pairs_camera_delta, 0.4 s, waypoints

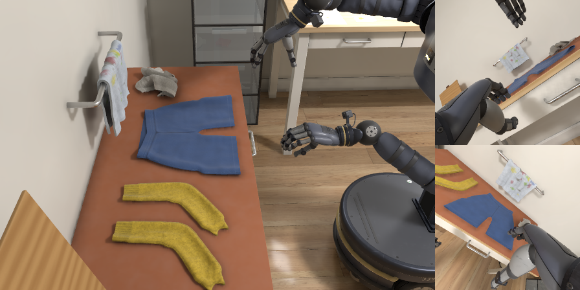R 170 -244 1248, 0 77 63, -100 1 -2, 96, tips 15 -12 123, 21 106 124, 4 106 125, -13 107 122, -28 104 102. L 221 7 1240, -71 56 43, 70 54 46, 45, tips 15 -17 124, 21 -77 125, 4 -77 125, -12 -77 122, -28 -79 110. Base. Camera 1550, 0 -77 -63

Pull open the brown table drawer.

R: position x=+0 y=+0 z=+0 | L: position x=-53 y=-29 z=+142 rotation rx=-0.1 ry=-10.8 rz=+13.1 grip=+1 thumb thumb_x=+0 thumb_y=+0 thumb_z=+0 index index_x=+0 index_y=+0 index_z=+0 middle middle_x=+0 middle_y=+0 middle_z=+0 ring ring_x=+0 ring_y=+0 ring_z=+0 little little_x=+0 little_y=+0 little_z=+0 | base forward=+0 left=+0 turn_left=+0.0
